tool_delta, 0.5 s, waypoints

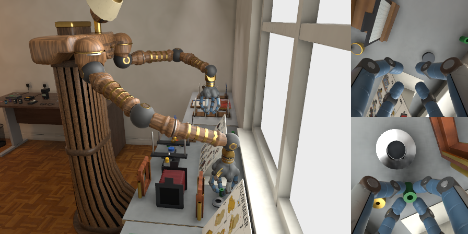R 217 800 1119, -8 99 12, -18 -13 97, 26, tips 0 -23 178, 23 -1 177, 0 23 177, -23 0 178. L 227 598 1754, 0 100 0, 46 1 89, 38, tips 0 29 179, 29 0 179, 0 -29 179, -29 0 179. Base. Camera 835, -1 34 94, 100 2 0

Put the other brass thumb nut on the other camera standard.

R501503476500500500512t500494501i506501501m500506501r494500501 L500500500500500500501t500500500i500500500m500500500r500500500 B500500500
